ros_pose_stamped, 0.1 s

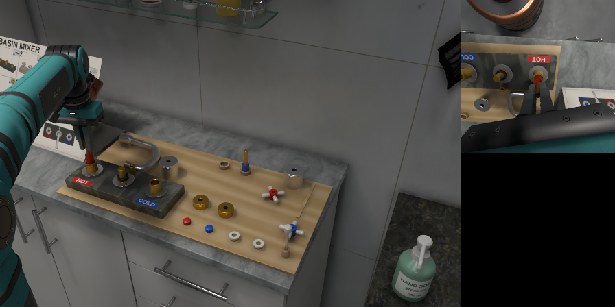R 575 132 128, 0 0 -100, -2 100 0, 9. Base. Camera -285 -425 779, 80 17 -58, 20 -98 -1
pose: {position: {x: 0.5746, y: 0.1321, z: 0.1280}, orientation: {x: -0.011, y: 1.000, z: -0.001, w: 0.001}}
gripper: {position: 0.0090}
base: {forward: 0.0000, left: 0.0000, turn_left: 0.000}

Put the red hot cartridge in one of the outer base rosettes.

pose: {position: {x: 0.5742, y: 0.1321, z: 0.1092}, orientation: {x: -0.011, y: 1.000, z: -0.001, w: 0.001}}
gripper: {position: 0.0001}
base: {forward: -0.0001, left: -0.0002, turn_left: 0.000}
